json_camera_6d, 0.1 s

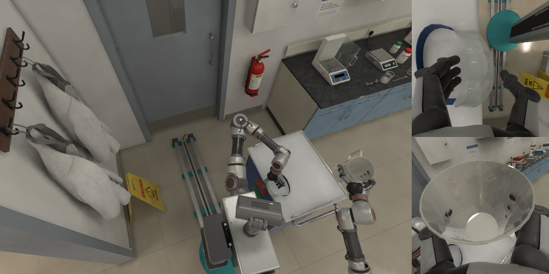R 731 173 1089, 28 -67 69, 95 30 -10, 108, tips 0 -65 145, 23 61 147, 0 60 147, -23 58 147. L 427 317 1440, -1 73 68, -97 16 -18, 75, tips 0 47 145, 23 -45 147, 0 -45 147, -23 -46 146. Base. Camera 2361, 0 -53 -85
{"right": {"position": [0.731, 0.173, 1.089], "rotation": [0.138, -0.681, -0.719, 0.949, 0.299, -0.101], "gripper": 0.108, "thumb": [0.000, -0.065, 0.145], "index": [0.023, 0.061, 0.147], "middle": [0.000, 0.060, 0.147], "ring": [-0.023, 0.058, 0.147]}, "left": {"position": [0.427, 0.317, 1.440], "rotation": [0.239, 0.661, -0.711, -0.971, 0.158, -0.180], "gripper": 0.075, "thumb": [0.000, 0.047, 0.145], "index": [0.023, -0.045, 0.147], "middle": [0.000, -0.045, 0.147], "ring": [-0.023, -0.046, 0.146]}, "base": [0.000, 0.000, 0.000]}

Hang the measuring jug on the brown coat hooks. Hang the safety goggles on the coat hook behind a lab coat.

{"right": {"position": [0.731, 0.173, 1.089], "rotation": [0.137, -0.680, -0.720, 0.949, 0.298, -0.102], "gripper": 0.093, "thumb": [0.000, -0.041, 0.148], "index": [0.023, 0.050, 0.149], "middle": [0.000, 0.048, 0.149], "ring": [-0.023, 0.043, 0.148]}, "left": {"position": [0.427, 0.321, 1.448], "rotation": [0.239, 0.661, -0.711, -0.971, 0.161, -0.177], "gripper": 0.075, "thumb": [0.000, 0.048, 0.144], "index": [0.023, -0.046, 0.146], "middle": [0.000, -0.045, 0.146], "ring": [-0.023, -0.046, 0.146]}, "base": [0.000, 0.000, 0.000]}
